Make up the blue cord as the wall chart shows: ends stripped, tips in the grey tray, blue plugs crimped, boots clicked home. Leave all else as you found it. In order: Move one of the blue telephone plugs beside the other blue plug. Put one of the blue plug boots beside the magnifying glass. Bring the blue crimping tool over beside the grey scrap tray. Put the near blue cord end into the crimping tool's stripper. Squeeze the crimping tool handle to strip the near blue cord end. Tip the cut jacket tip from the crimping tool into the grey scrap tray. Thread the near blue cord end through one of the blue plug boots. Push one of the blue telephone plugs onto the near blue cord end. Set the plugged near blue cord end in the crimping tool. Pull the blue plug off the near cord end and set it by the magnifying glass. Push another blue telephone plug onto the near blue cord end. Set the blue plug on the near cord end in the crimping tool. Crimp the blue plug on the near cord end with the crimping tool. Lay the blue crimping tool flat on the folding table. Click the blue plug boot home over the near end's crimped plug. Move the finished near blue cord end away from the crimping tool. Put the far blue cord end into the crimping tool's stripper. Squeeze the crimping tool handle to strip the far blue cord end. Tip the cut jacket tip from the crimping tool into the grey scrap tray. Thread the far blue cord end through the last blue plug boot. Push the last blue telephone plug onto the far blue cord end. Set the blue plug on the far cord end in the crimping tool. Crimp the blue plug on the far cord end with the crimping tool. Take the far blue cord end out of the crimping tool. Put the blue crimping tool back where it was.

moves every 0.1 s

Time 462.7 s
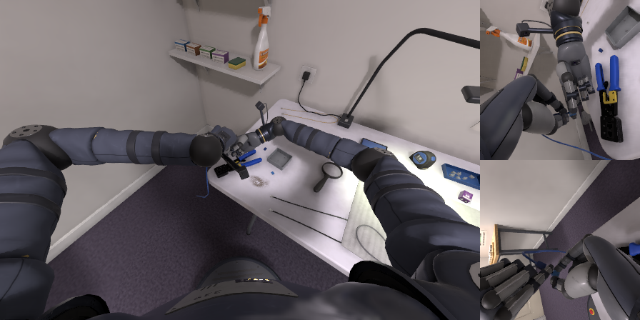C552 R487610351435499424440561551000t515535624i516556625m507544569r490541561l479540556e586582315 L484605350473589536448517417000t515460624i516448626m506455563r490457556l478458550e404557307 E494552

Rt501508498m500500497r500500497l501501498
Rm500500497r500500497l500500498
Rm500500497l500500498
hold
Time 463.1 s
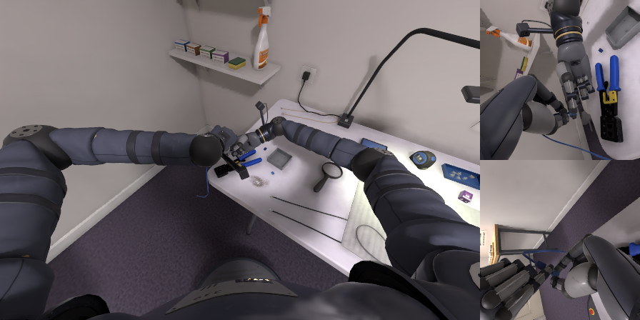C552 R487610351435499424440561551000t515536624i516556625m507544565r490540558l479541553e586582315 L484605350473589536448517417000t515460624i516448626m506455563r490457556l478458550e404557307 E494552

R501501499m500501498r499501498l500501498
hold
hold
R501501500m500501499r500502499
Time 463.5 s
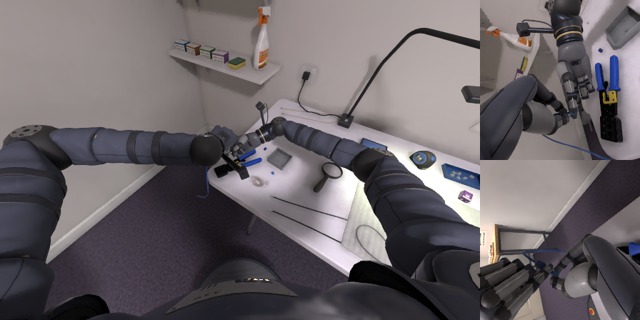C552 R487610350435499424440561551000t515536624i516556625m507545564r490541556l478541551e586582315 L484605350473589536447517417000t515460624i516448626m506455563r490457556l478458550e404557307 E494552

hold
hold
hold
R500501499
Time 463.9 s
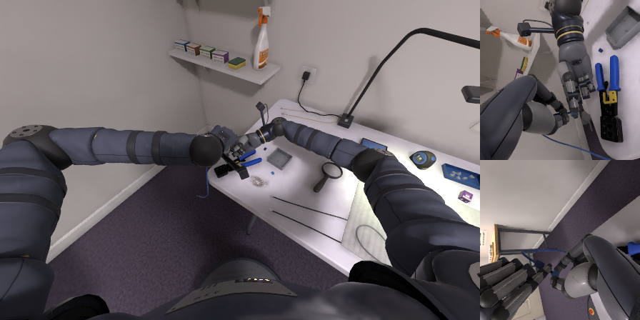C552 R488611350435499424440561551000t515536624i516556625m507546563r490543556l478541551e586582315 L484605350473589536448517417000t515460624i516448626m506455563r490457556l478458550e404557307 E494552

R501501499
R501501499
hold
R500500500
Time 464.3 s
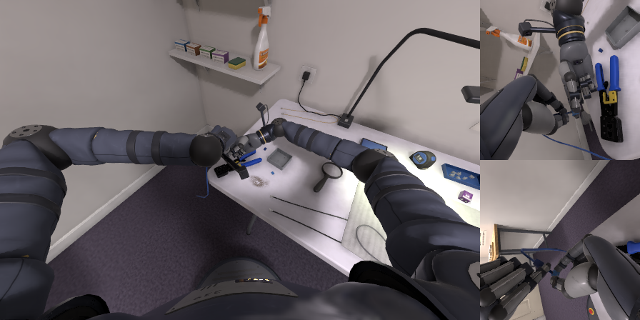C552 R488611350435499424440561551000t515536624i516556625m507546563r490543556l478541551e587583315 L484605350473589536448517417000t515460624i516448626m506455563r490457556l478458550e404557307 E494552

hold
hold
R499499500
R499498500
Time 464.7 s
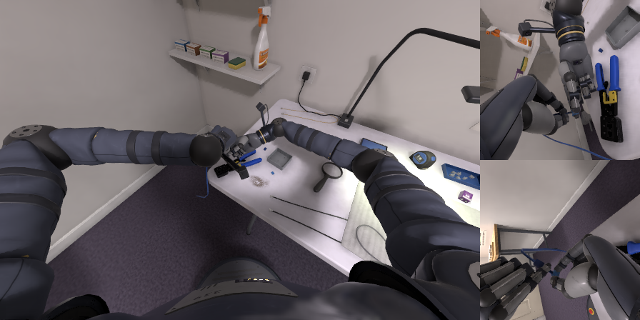C552 R488611350435499424440561551000t515536624i516556625m507546563r490543556l478541551e587583315 L484605350473589536448517417000t515460624i516448626m506455563r490457556l478458550e404557307 E494552

R499498501
R498498501
R498498500
R498497500
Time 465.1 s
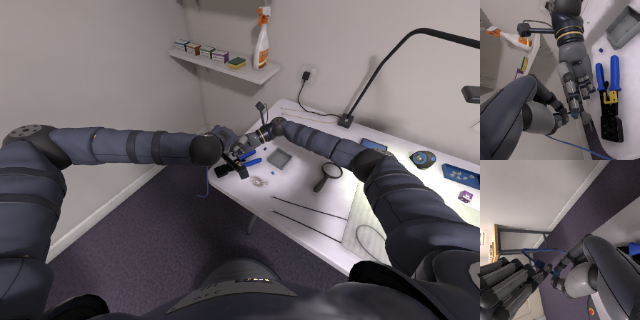C552 R487610350435499424440562551000t514536624i516556625m507546563r490543556l478541551e586582315 L484605350473589536448517417000t514460624i516448626m506455563r490457556l478458550e404557307 E494552

Lt502489496i502512496
Lt502487495i502514494
Lt503485494i503516493
Lt503483493i503518492
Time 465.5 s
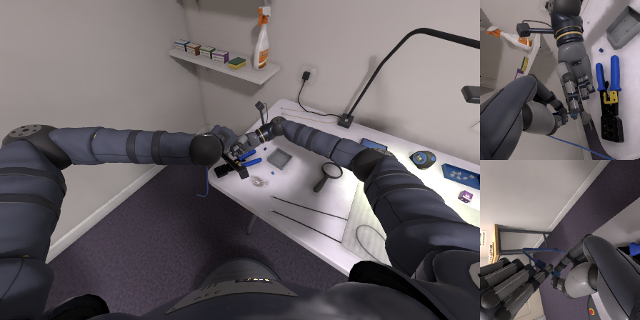C552 R487610350435499424440561551000t513536624i516556625m507546563r490543556l478541551e586582315 L484605350473589536448517417000t514459624i517448626m506455563r490457556l478458550e404557307 E494552

Lt504482493i504520492
Rt504508498i501493498 Lt504482493i503521491
Lt505483493i502521490
Lt506482493
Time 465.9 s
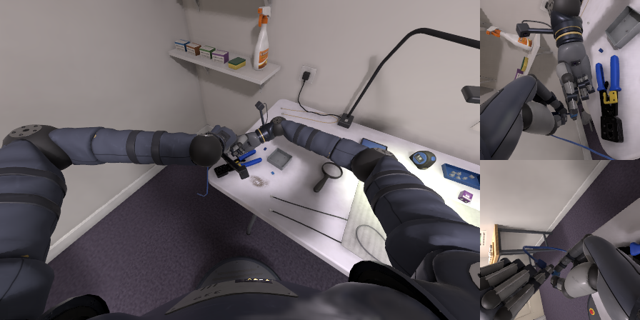C552 R487610350435499424440561551000t514536624i516557625m507546563r490543556l478541551e586582315 L484605350473589536448517417000t512459624i517448626m506455563r490457556l478458550e404557307 E494552

hold
hold
hold
hold
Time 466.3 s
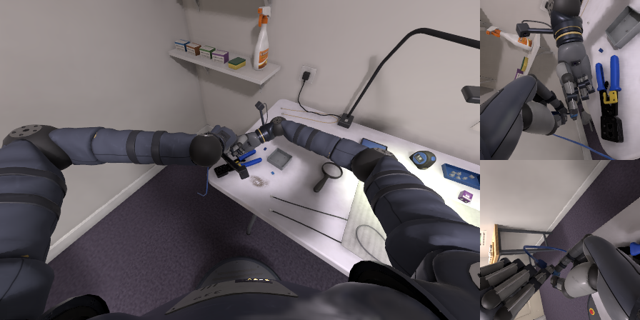C552 R487610350435499424440561551000t515536624i516556625m507546563r490543556l478541551e586582315 L484605350473589536448517417000t513458623i518448626m506455563r490457556l478458550e404557307 E494552

Lt507482493
hold
hold
hold
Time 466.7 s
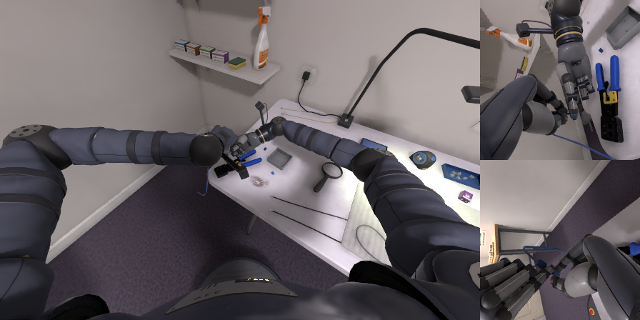C552 R487610350435499424440561551000t515536624i516557625m507546563r490543556l478541551e586582315 L484605350473589536448517417000t513458624i518448626m506455563r490457556l478458550e404557307 E494552

hold
Lt508482493i503520491
hold
hold
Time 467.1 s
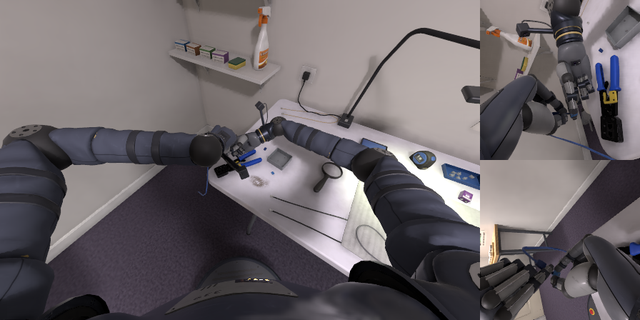C552 R487610350435499424440561551000t515536624i516557626m507546563r490543556l478541551e586582315 L484605350473589536448517417000t514459624i516448626m506455563r490457556l478458550e404557307 E494552

hold
hold
R501501500
hold
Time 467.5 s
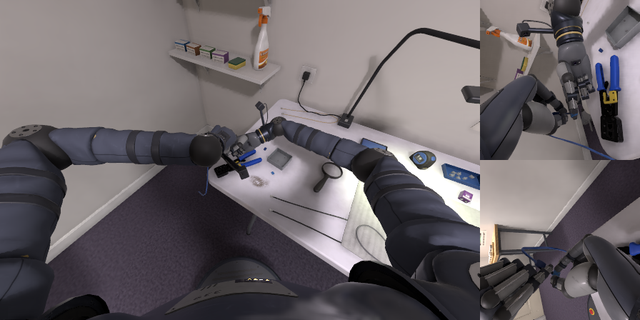C552 R487610350435499424440561551000t515536624i516557626m507546563r490543556l478541551e586582315 L484605350473589536448517417000t514459624i516448626m506455563r490457556l478458550e404557307 E494552

R501501500
Lt507487495i502514495m500500499
Lt507489496i502512496
Lt506492498i502510497
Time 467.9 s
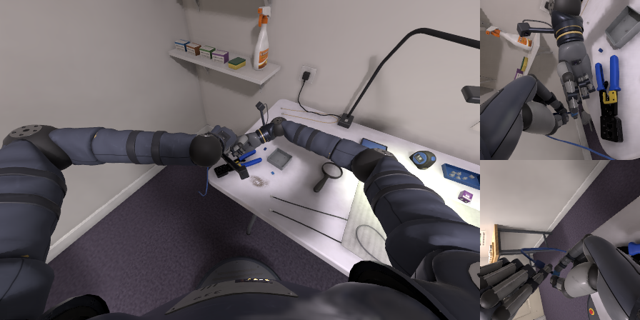C552 R488611350435499424440561551000t515536624i516557626m507546563r490543556l478541551e586582315 L484605350473589536448517417000t515460624i516448626m506455562r490457556l478458550e404557307 E494552

Lt505492497
Li501508497
Lt505489497i501509497
Lt504491498i501506498
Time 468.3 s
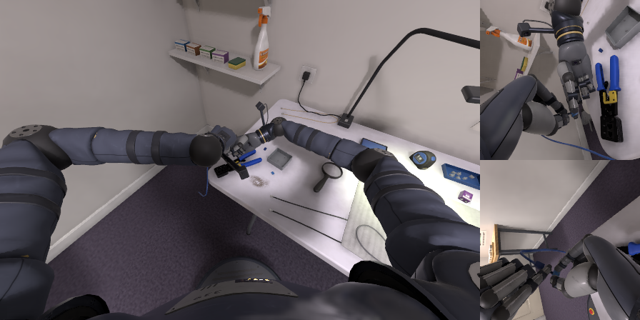C552 R488611350435499424440561551000t515536624i516557626m507546563r490543556l478541551e586582315 L484605350473589536447517417000t515462625i517449625m506455562r490457556l478458550e404557307 E494552

Li501505498m500500501r500500501l500500501
Lt503491497i500504498m500500502r500501501
Lt504490496i501506498
Lt503491497i500504499
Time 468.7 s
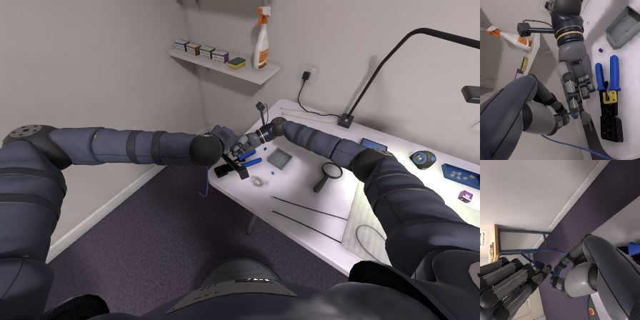C552 R488611350435499424440561551000t515536624i516557626m507546563r490543556l478541551e586582315 L484605350473589536448517417000t515462625i517449625m506455564r490458557l478458551e404557307 E494552

Lr500500501l501501501
R500500500499501501500 Lm500501501
R501501499495505504500 Lt503492498i501505498
R501502498493509506500
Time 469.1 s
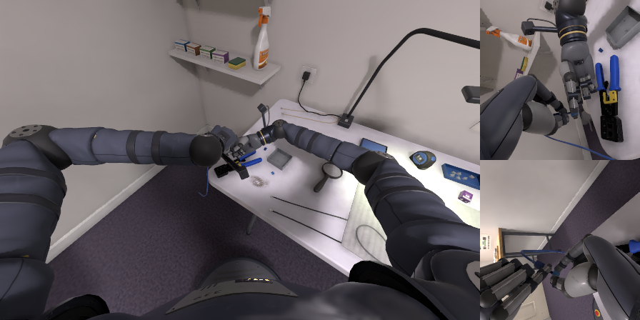C552 R488611350431493428440562551000t516536624i516557626m507546563r490543556l478541551e587584314 L484605350473589536447517417000t515460624i516447626m506456565r490458558l479459552e404557307 E494552

R501502498494512507500e515519482
R502500498496513506500
R501500498498508503500
Rt501507498
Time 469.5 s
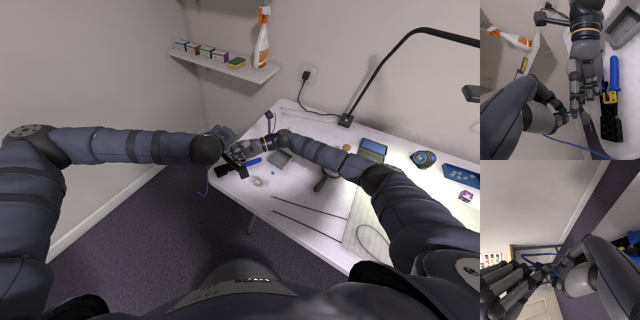C552 R488610350423485438444560556000t516536624i516557626m507546563r490543556l478541551e593589308 L484605350473589536447517417000t515460624i517447626m506456565r490458558l479459552e404557307 E494552

Lt503495498i501507498m500500501r500500501l500500501
hold
hold
R500499500502498498500
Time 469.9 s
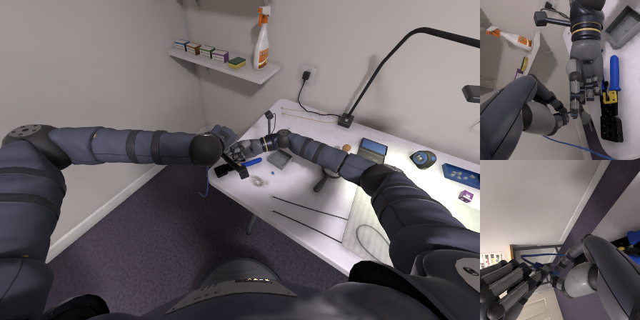C552 R488610350423486438444560556000t515536624i516557626m507546563r490543556l478541551e593589308 L484605350473589536448517417000t515461624i517447626m506456566r490458559l478459553e404557307 E494552

R500499501505496496500
R499498502507493494500
R499498501508492493500
R500499501505495496500
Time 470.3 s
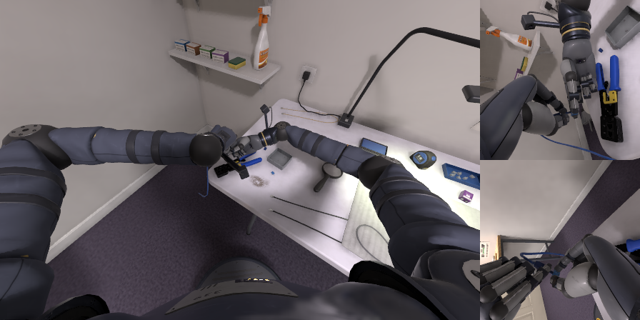C552 R488610350429499430443559557000t515536624i516557626m507546563r490543556l478541551e591585311 L484605350473589536448517417000t516461624i517447626m506456566r490458559l478459553e404557307 E494552

hold
hold
hold
hold
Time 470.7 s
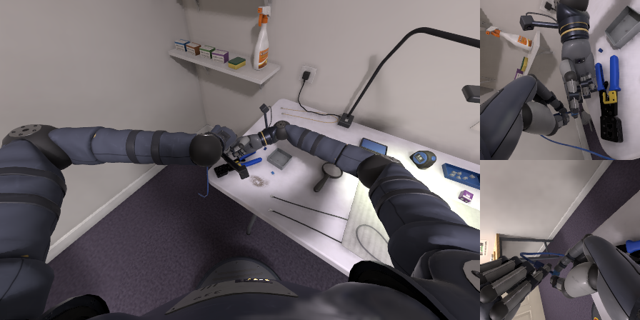C552 R488610350429499430443559557000t515536624i516557626m507546563r490543556l478541551e590585312 L484605350473589536447517417000t516461624i517447626m506456566r490458559l478459553e404557307 E494552

hold
hold
hold
hold
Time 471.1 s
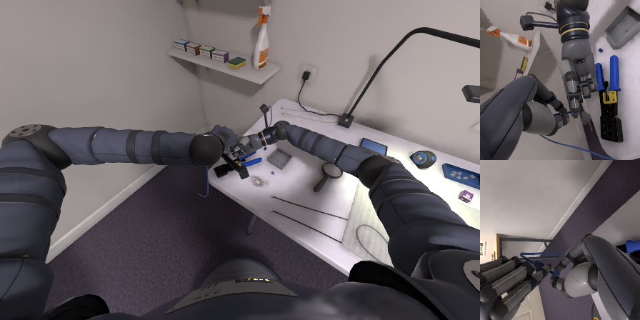C552 R488610350429499430443559557000t515536624i516557626m507546563r490543556l478541551e590585312 L484605350473589536447517417000t516461624i517447626m506456566r490458559l478459553e404557307 E494552

hold
hold
R499498500501499499500
R498497501502498498500
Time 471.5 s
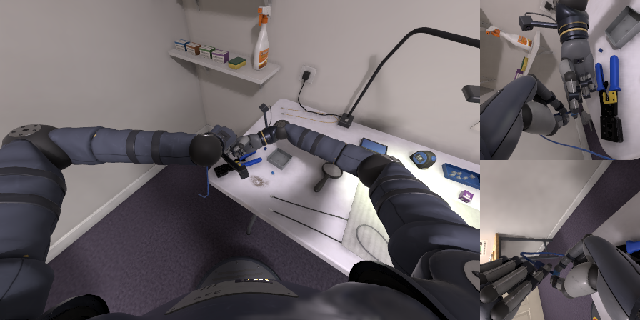C552 R488610350430500429443559557000t515536624i516557626m507546563r490543556l478541551e590585312 L484605350473589536448517417000t516461624i517447626m506456566r490458559l478459553e404557307 E494552

R498497501502498498500
hold
Lt502493498i501507497
Lt502492498i502509497m500500499r500500499
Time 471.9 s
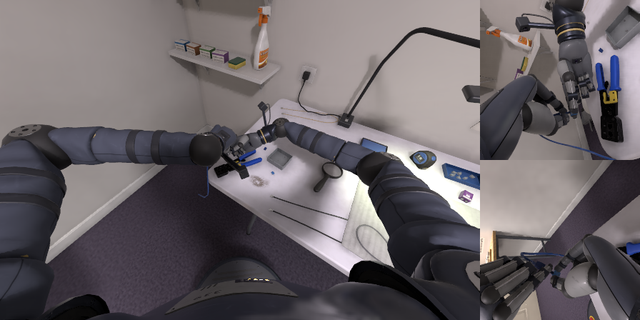C552 R488610351431502428443560557000t515536624i516557626m507546563r490543556l478541551e590584313 L484605350473589536448517417000t516461624i516448626m506456566r490458559l478459553e404557307 E494552

Lt502490497i502510497r500500498l500500499
Lt502489496i502511496m500499498l500499498
Lt502489496i501513495m500499498
Lt503488496i502514495r500499499
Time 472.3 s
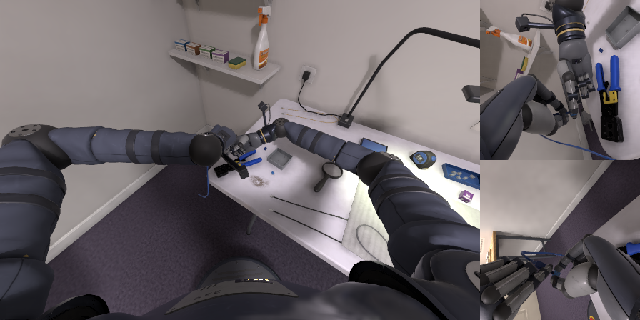C552 R487610351431502428443560557000t515536624i516557626m507546563r490543556l478541551e590584313 L484605350473589536448517417000t515460624i516448626m506455564r490458557l478458551e404557307 E494552

hold
Rt501506498i502491497
Lt503487495
R500499500502498499500
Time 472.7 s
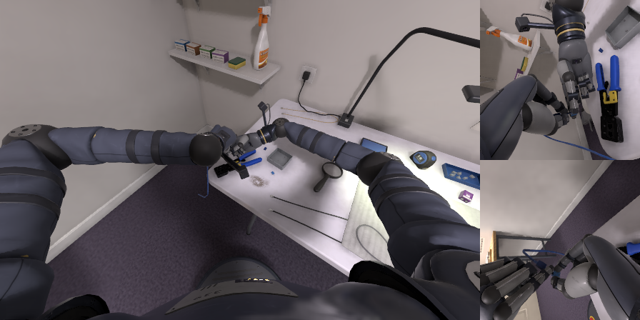C552 R487610350431502428443559557000t514535624i517556625m507546563r490543556l478541551e590584313 L484605350473589536448517417000t515460624i518449626m506455563r490457556l478458551e404557307 E494552

R500499501506494495500
R500499501507493494500
Rt503508498i500493498 Lt503489497i500511496m500500499
Lt503490497i500509496
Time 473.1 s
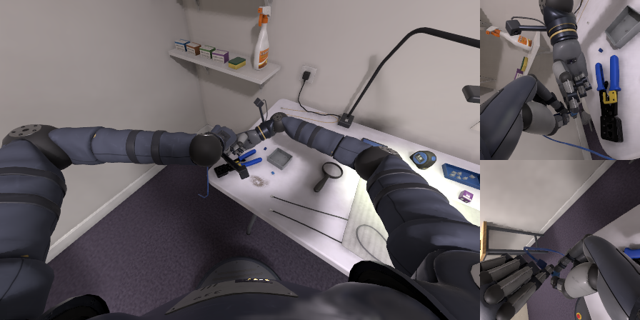C552 R488610351436511424442559557000t514536624i516556626m507546563r490543556l478541551e588581315 L485605350473589536448517417000t516461625i517449626m506455563r490457556l478458551e404557307 E494552

Lt502493498i499505498
Li500504499m500500502r500501501l501501501
Lt502491497m500501503
Lr500501501l501501501
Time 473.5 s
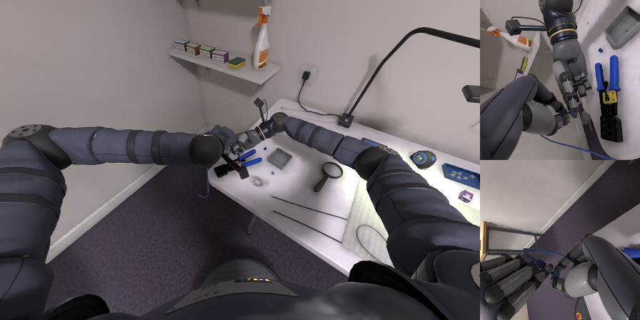C552 R488610351436511424442559557000t515536624i516556626m507546563r490543556l478541551e588581315 L484605350473589536447517417000t516461625i517448626m506456565r490458557l479459552e404557307 E494552

hold
R500500500
R499500500499501501500
R498499500498502501500
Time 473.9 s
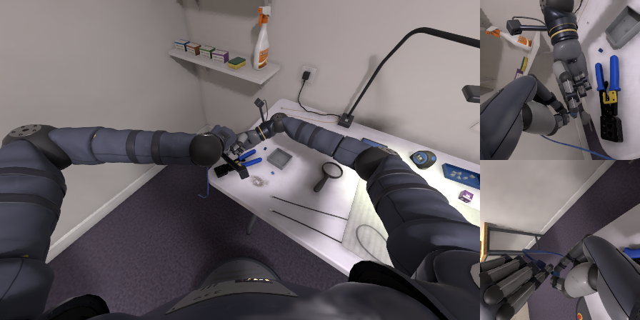C552 R487610351436510424442559557000t515536624i516556626m507546563r490543556l478541551e588581315 L484605350473589536448517417000t516461624i516448626m506456565r490458558l479459552e404557307 E494552

R499499500498502501500
hold
Li501507498
Lt502493498i501505498r499500501l500500501
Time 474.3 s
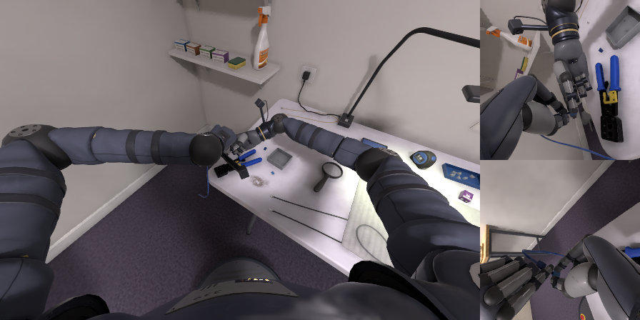C552 R487610351434509425443559557000t515536624i516556626m507546563r490543556l478541551e588581315 L484605350473589536448517417000t515461624i517448626m506456565r490458558l479459552e404557307 E494552

Lt502492498i501506498
Rt502505498i501493497m500499500 Lt502490497i501508497m500500499r500499500l500499500
Rt502504499i501495498m500499501r500500501l500500501 Lt502494498i501506498
Rt502504499i501496498m500499502r500499502 Li501507498m500500501
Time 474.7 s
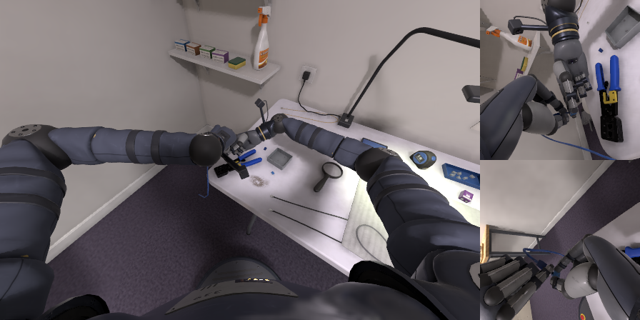C552 R487610351434509425443559557000t515535624i516556625m507545564r490543556l478542552e588581315 L484605350473589536448517417000t515460624i516447626m506456565r490457558l478459553e404557307 E494552

Rt502504499i500497499m500499503r500499503l501499502 Lm500500501r500501500
Rt502503499i500498499m500499503r500499503l501499502 Ll500501500
Rl501499502
Rm499500502r500500502
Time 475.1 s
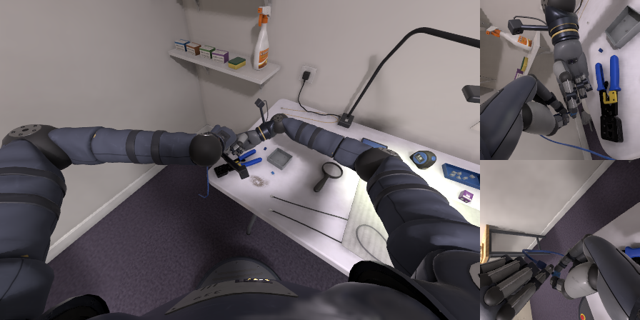C552 R487610351434509425443559557000t515535624i516557625m507544567r490541560l479540554e588581315 L484605350473589536448517417000t515461624i516448626m506456566r490458558l478459553e404557307 E494552

Rl500500501
Rt501502500m500500502l500500501
R499499500r500499501
R499498500i500498500
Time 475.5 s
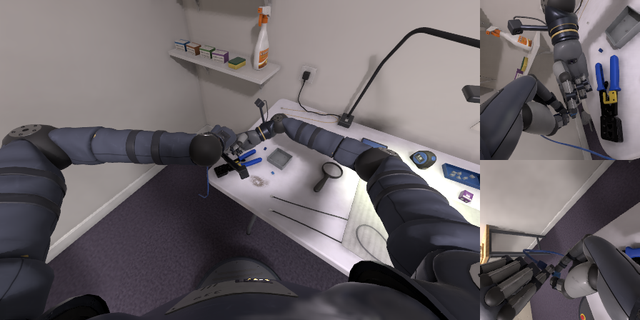C552 R487609351434509425443559557001t515534624i516556625m507544569r490541561l478540555e588581315 L484605350473589536448517417000t515461624i517448626m506456566r490458558l478460553e404557307 E494552

R499498500t502503499m500500501
Rr500500501l500500501
Ri500497499
hold
